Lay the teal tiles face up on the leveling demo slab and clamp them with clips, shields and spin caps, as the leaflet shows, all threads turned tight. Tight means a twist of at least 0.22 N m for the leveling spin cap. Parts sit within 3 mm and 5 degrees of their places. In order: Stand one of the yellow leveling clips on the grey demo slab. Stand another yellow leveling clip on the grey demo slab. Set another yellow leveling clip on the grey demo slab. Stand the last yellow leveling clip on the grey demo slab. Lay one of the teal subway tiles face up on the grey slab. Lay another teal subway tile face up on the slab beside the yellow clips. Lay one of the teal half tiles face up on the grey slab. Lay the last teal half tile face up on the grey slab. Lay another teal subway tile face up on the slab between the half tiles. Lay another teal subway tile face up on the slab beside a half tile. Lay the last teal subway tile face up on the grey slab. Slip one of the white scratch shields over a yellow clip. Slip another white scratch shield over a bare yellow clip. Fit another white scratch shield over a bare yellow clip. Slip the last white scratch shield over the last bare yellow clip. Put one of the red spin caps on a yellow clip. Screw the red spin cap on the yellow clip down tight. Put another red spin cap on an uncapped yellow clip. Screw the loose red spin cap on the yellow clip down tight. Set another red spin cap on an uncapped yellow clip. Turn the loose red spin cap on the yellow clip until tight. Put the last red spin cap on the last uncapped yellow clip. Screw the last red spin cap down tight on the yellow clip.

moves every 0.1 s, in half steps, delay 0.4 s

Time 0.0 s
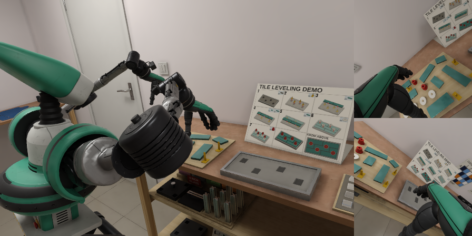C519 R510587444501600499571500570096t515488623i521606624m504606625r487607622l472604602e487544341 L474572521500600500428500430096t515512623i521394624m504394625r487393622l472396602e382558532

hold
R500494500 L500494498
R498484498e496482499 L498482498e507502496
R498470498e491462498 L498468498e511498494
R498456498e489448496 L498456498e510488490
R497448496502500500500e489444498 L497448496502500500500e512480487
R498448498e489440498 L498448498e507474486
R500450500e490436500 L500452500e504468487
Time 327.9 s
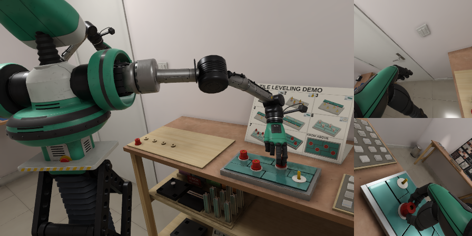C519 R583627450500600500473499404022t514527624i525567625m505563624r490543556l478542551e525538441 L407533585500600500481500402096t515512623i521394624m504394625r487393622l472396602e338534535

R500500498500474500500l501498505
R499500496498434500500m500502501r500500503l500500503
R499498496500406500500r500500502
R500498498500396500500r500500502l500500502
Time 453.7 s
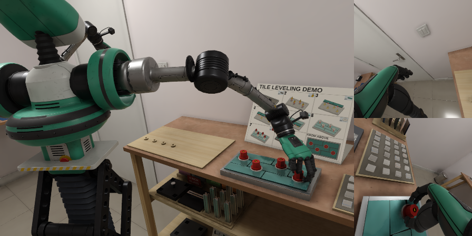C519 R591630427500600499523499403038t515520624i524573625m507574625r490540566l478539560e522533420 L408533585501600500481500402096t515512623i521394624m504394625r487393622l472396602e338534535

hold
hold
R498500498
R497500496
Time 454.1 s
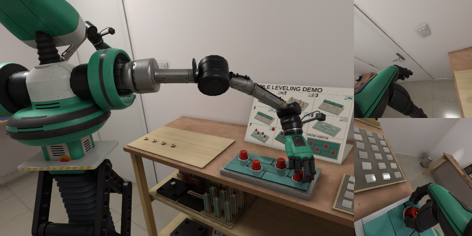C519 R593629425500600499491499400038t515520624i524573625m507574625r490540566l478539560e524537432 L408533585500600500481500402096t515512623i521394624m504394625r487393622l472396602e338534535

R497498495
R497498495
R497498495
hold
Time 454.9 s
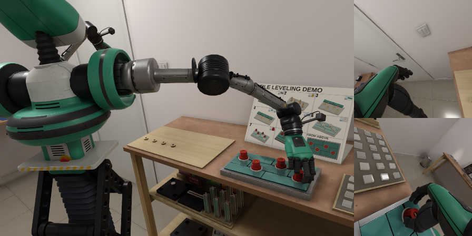C519 R592629424500600499492499400040t515519625i524573625m507574625r490540566l478539560e524537431 L408533585500600500481500402096t515512623i521394624m504394625r487393622l472396602e338534535

R500498500t499504499
R503492504
R504484509
R504468509t499503499
R502454508t499501500
R500452502t500499501
R500460502t500498501
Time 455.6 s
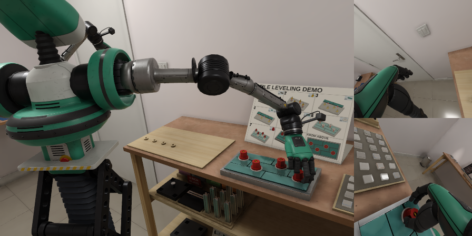C519 R592629425500600499492499400039t516520624i524573625m507574625r490540566l478539560e524537431 L408533585500600500481500402096t515512623i521394624m504394625r487393622l472396602e338534535

R500476502
hold
hold
hold
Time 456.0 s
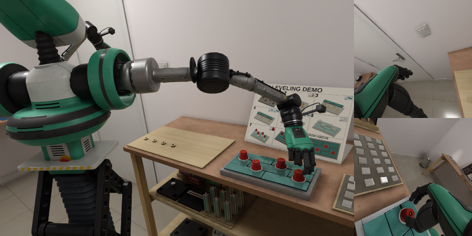C519 R592621426500600499492499400037t515522624i524573625m507574625r490540566l478539560e523534426 L408533585500600500481500402096t515512623i521394624m504394625r487393622l472396602e338534535

hold
hold
R496476501t500495500i500505500m500505500
R488454500t500489500i500511500m500510500
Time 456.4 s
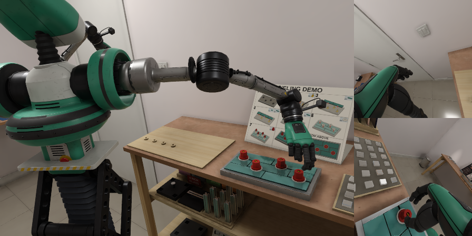C519 R592618426500600499492499400038t515521625i524573625m507574625r490540566l478539560e523534425 L408533585500600500481500402096t515512623i521394624m504394625r487393622l472396602e338534535

R467438500m500510500
R445434503
R433434503
R431440502
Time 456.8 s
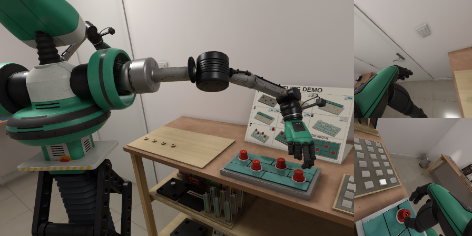C519 R592616426500600499492499400042t515519625i524575626m507576625r490540566l478539560e523533424 L408533585500600500481500402096t515512623i521394624m504394625r487393622l472396602e338534535

R442452504e471488449
R458466502
R478482502
R492494500498500500500
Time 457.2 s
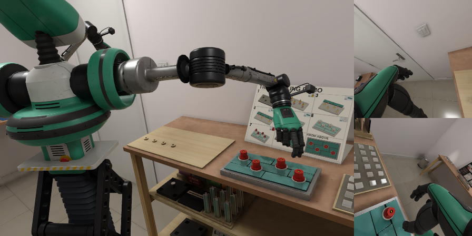C519 R581603427500600499492499400059t515510625i524584625m507584625r490540566l478539560e518528410 L407533585500600500481500402096t515512623i521394624m504394625r487393622l472396602e338534535

hold
hold
hold
hold
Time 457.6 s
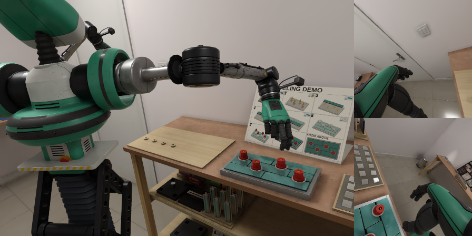C519 R574597428500600499491499400059t515510625i524584625m507584625r490540566l478539560e513526402 L407533585500600500481500402096t515512623i521394624m504394625r487393622l472396602e338534535

hold
hold
hold
hold
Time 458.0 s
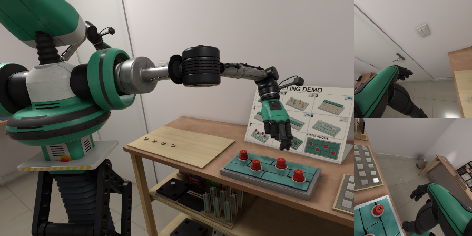C519 R574597428500600499492499400059t515510625i524584625m507584625r490540566l478539560e513526402 L408533585500600500481500402096t515512623i521394624m504394625r487393622l472396602e338534535

hold
hold
hold
hold
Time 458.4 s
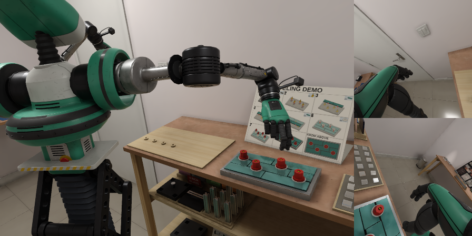C519 R574597428500600499491499400059t515510625i524584625m507584625r490540566l478539560e513526402 L408533585500600500481500402096t515512623i521394624m504394625r487393622l472396602e338534535

done
